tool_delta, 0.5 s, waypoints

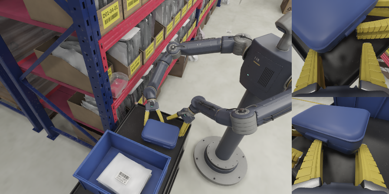R 52 1080 773, 11 49 -87, -99 17 -3, 95. L 183 1082 757, -60 78 -19, -49 -17 86, 110. Camera 1959, 0 72 69, 100 1 0

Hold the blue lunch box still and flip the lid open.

R511467521517502520493 L501518519484496505500
